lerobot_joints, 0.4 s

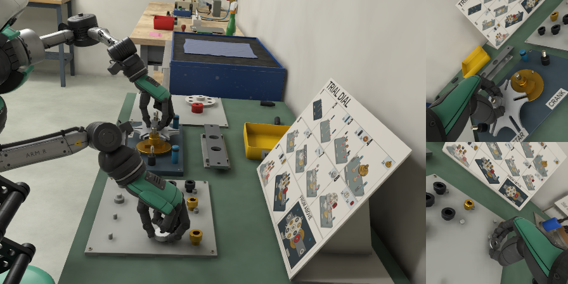R joints 98 80 -76 106 71 -65 34, 578 -383 17, 0 1 -100, 100 -9 0, 21, tips 15 29 124, 24 66 125, 5 65 125, -10 43 56, -22 41 51. L joints 123 48 -97 116 72 -67 59, 548 83 51, 1 -1 -100, -96 27 -1, 19, tips 16 -29 124, 24 -62 126, 6 -64 125, -10 -43 56, -22 -41 51. Torso joints 134. Base. Camera 576 -1062 505, 11 91 -40, 99 -8 9
{"right_j1.pos": 98.2, "right_j2.pos": 80.4, "right_j3.pos": -75.9, "right_j4.pos": 106.1, "right_j5.pos": 71.1, "right_j6.pos": -64.8, "right_j7.pos": 34.5, "right_grip.pos": 22, "right_thumb_x.pos": 15.1, "right_thumb_y.pos": 29.2, "right_thumb_z.pos": 124.0, "right_index_x.pos": 24.0, "right_index_y.pos": 66.1, "right_index_z.pos": 125.2, "right_middle_x.pos": 5.4, "right_middle_y.pos": 64.8, "right_middle_z.pos": 124.9, "right_ring_x.pos": -10.0, "right_ring_y.pos": 42.6, "right_ring_z.pos": 55.8, "right_little_x.pos": -21.8, "right_little_y.pos": 41.5, "right_little_z.pos": 50.8, "left_j1.pos": 123.2, "left_j2.pos": 48.3, "left_j3.pos": -97.4, "left_j4.pos": 116.4, "left_j5.pos": 71.6, "left_j6.pos": -67.3, "left_j7.pos": 58.6, "left_grip.pos": 20, "left_thumb_x.pos": 15.9, "left_thumb_y.pos": -29.4, "left_thumb_z.pos": 124.1, "left_index_x.pos": 24.3, "left_index_y.pos": -62.5, "left_index_z.pos": 125.8, "left_middle_x.pos": 5.8, "left_middle_y.pos": -64.0, "left_middle_z.pos": 125.4, "left_ring_x.pos": -9.9, "left_ring_y.pos": -42.8, "left_ring_z.pos": 55.5, "left_little_x.pos": -21.9, "left_little_y.pos": -41.4, "left_little_z.pos": 51.0, "t1.pos": 133.6, "forward.pos": 0.0, "left.pos": 0.0, "turn_left.pos": 0.0}

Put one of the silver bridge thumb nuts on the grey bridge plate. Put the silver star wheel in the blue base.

{"right_j1.pos": 98.2, "right_j2.pos": 80.6, "right_j3.pos": -75.9, "right_j4.pos": 106.3, "right_j5.pos": 71.2, "right_j6.pos": -64.8, "right_j7.pos": 34.5, "right_grip.pos": 7, "right_thumb_x.pos": 18.0, "right_thumb_y.pos": 51.5, "right_thumb_z.pos": 116.2, "right_index_x.pos": 22.2, "right_index_y.pos": 53.5, "right_index_z.pos": 121.2, "right_middle_x.pos": 5.8, "right_middle_y.pos": 55.4, "right_middle_z.pos": 121.1, "right_ring_x.pos": -10.5, "right_ring_y.pos": 42.1, "right_ring_z.pos": 56.3, "right_little_x.pos": -21.4, "right_little_y.pos": 41.5, "right_little_z.pos": 50.8, "left_j1.pos": 123.4, "left_j2.pos": 48.5, "left_j3.pos": -97.0, "left_j4.pos": 116.6, "left_j5.pos": 72.2, "left_j6.pos": -67.5, "left_j7.pos": 57.9, "left_grip.pos": 5, "left_thumb_x.pos": 17.8, "left_thumb_y.pos": -52.1, "left_thumb_z.pos": 116.2, "left_index_x.pos": 21.9, "left_index_y.pos": -49.5, "left_index_z.pos": 121.5, "left_middle_x.pos": 6.1, "left_middle_y.pos": -52.2, "left_middle_z.pos": 120.3, "left_ring_x.pos": -10.2, "left_ring_y.pos": -42.2, "left_ring_z.pos": 56.1, "left_little_x.pos": -21.4, "left_little_y.pos": -41.4, "left_little_z.pos": 51.0, "t1.pos": 133.6, "forward.pos": 0.1, "left.pos": 0.2, "turn_left.pos": 0.0}
